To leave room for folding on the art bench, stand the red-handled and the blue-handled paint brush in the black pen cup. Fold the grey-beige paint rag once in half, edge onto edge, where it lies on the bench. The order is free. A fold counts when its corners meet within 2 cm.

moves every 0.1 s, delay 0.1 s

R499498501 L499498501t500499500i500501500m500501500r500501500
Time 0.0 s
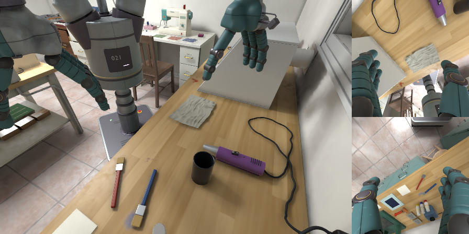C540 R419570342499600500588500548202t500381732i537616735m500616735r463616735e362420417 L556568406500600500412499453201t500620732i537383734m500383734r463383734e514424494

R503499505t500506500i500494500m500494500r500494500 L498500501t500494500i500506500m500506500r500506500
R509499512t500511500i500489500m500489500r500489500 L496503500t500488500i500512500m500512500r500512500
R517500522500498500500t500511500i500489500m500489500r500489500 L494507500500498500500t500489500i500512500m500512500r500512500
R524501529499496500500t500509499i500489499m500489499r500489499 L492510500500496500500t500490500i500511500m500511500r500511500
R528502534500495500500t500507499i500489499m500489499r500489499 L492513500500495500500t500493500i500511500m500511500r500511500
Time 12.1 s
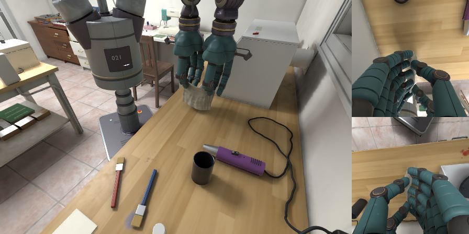C540 R515598433502600498553500585000t500484731i537504732m500511736r463500732e430434440 L542597416498600501447499415000t500516732i537496733m500488736r463500732e509427484

hold
hold
hold
hold
hold
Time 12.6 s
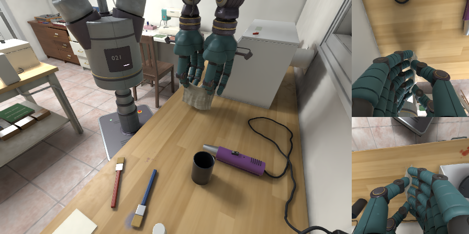C540 R515597433502600498553500585000t500484731i537504732m500511736r463500732e430434439 L542597416498600501447500415000t500516732i537496733m500488736r463500732e509427484

hold
hold
hold
hold
hold
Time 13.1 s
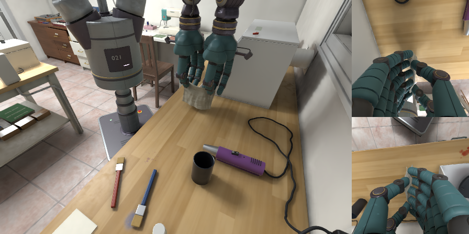C540 R515598433502600498553500585000t500484731i537504732m500511736r463500732e430434439 L542597416498600501447500415000t500516732i537496733m500488736r463500732e509427484

hold
hold
hold
R496501497 L497501497
R493504493501500499500 L495504492501500500500
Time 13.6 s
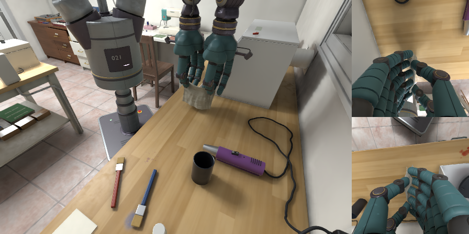C540 R515598432502600498553500585000t500484731i537504732m500511736r463500732e430434439 L541597416498600501447500415000t500516732i537496733m500488736r463500732e509428484

R490508487502500499500 L491508486502500499500
R487511481503500498500 L488510481503500498500
R484514477505500497500 L485513477504500496500
R482515473507501496500 L484514475507500495500
R481516472510501494500 L482515472509500494500
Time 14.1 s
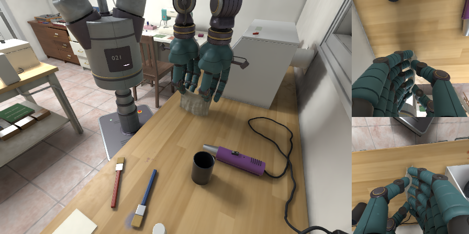C540 R509604423505600505552493585000t500484731i537504732m500511736r463501732e424439428 L536603407501600508447507415000t500516732i537496733m500488736r463500732e502435471

R481517471512501492500 L482516471511500492500
R481519472513500492500 L483519472512500491500
R483521474513500492500 L484521474512500491500
R485522477512500492500 L487522478511500492500
R487522480510501493500 L489522482509501493500
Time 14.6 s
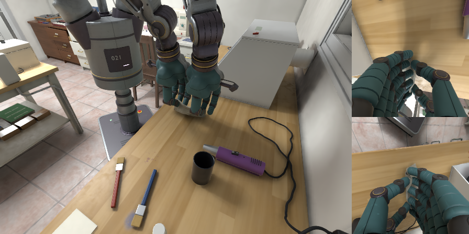C540 R502614411517596524550470581000t500484731i537503732m500511736r463501732e404456405 L528614394513595528450531419000t500516732i537496733m500488736r463500732e486457449

R489519485508501494500 L490519486507501494500
R491516489507501495500 L492515490505501495500
R494512492505500496500 L495510493503500496500
R495507495503500498500 L497507495
R498503498 L498503498500500499500
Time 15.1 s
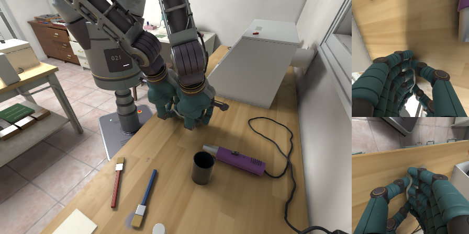C540 R498622406524591535547458577000t500484731i537503732m500512736r463501732e393471396 L525621389519591538452542423000t500515732i537496732m500487736r463500732e477473441

hold
R499499501500501500500
R499498501
hold
L500499501
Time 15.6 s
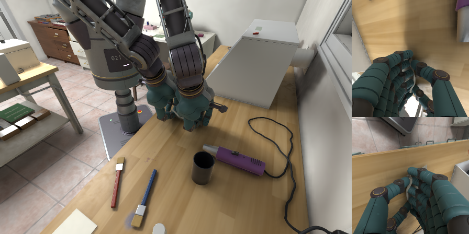C540 R498623405524591535548458577000t500484731i537503732m500512736r463501732e392471395 L524622389520591537452542423000t500515732i537496732m500487736r463500732e477473440

Rt500509496i500502501m500491496r500500499 Lt500490496i500499500m500511496r500499500
Rt500502498i500508501m500499497r500509501 L500498501t500498498i500492501m500503497r500491501
Rt500494500i500516502m500507498r500518502 Lt500506500i500485502m500494498r500482502
Rt500491501i500516502m500510499r500519502 Lt500509500i500483502m500491498r500482501
Rt500490502m500510500r500515502 Lt500510501m500490499r500486501
Rt500494501m500506500r500507500 Lt500506501m500494501
Rm500502500r500502500 Li500498500
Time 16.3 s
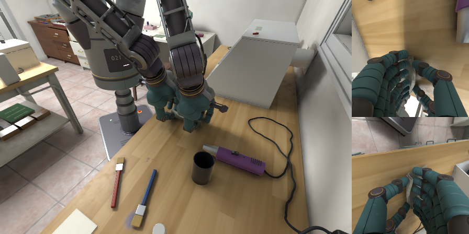C540 R498622406524591535548458577016t500477731i537521734m500521735r463521735e392471395 L525622389520591537452542423016t500524732i537479735m500479734r463480734e477473440

Ri500501500
Rt500492501i500506500m500505500r500505500 Lt500506500i500494500m500495500r500494500
R499498500t500485501i500511500m500510500r500511500 L499497500t500511500i500489500m500490499r500489500e504507500
R498496498t500476500i500516500m500515500r500516500 L498496498t500516499i500484500m500485499r500484500e504509499
R497495497t500473500i500514500m500514500r500514500 L497494497t500517500i500486500m500486500r500486500
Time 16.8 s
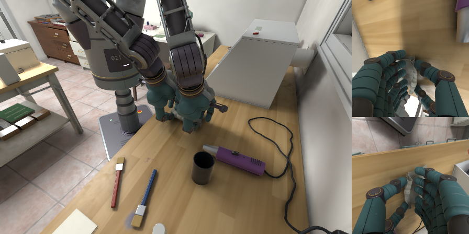C540 R498622405524591535548458577034t500469731i537531734m500531734r463531734e392471395 L524621388520591537452542423035t500533732i537469735m500469734r463469734e478473441

R496494496t500476500 L497491497t500515500
R495492495t500481501 L497487497t500512500
R493487492499500500500t500486501 L500478500499500500500t500505500
R490480490497500501500t500492502 L504468505497500501500t500499500
R487473488494500503500t500505501 L509458513494500504500t500496500e510457517
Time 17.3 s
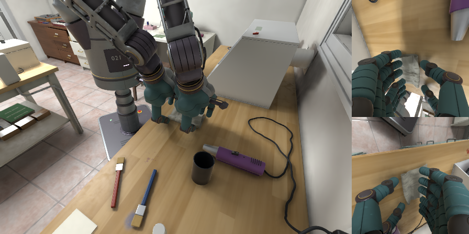C540 R495617402524591533549459577067t500444731i537540734m500540734r463540734e390466396 L524614387520591536452541422058t500547732i537460735m500460735r463460734e477466442

R485468488491500506500t500511501 L513453521491500506500e508445524
R485467488488500507500t500512500 L517451527489500508500e507440530
R483467486487500509500t500508500 L520451531487500508500e507441535
R481467485487500509500 L522452533487499509500e513447540
R481468485487499509500 L522455533488499508500
